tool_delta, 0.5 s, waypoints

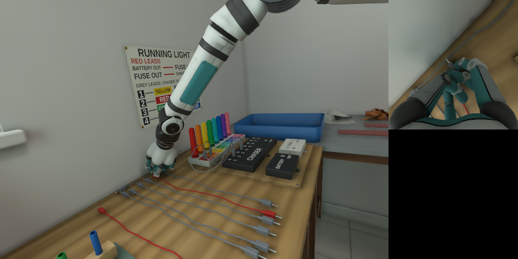R -182 306 648, -39 82 41, 56 57 -60, 18, tips 0 29 99, 16 -4 146, 6 -9 116, -6 -10 115, -6 0 140. Base. Camera 319, -3 24 97, 99 13 0

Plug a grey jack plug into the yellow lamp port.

R490517425473524552501t500499501i493501497m489498490r511499490l509500494 B500500500
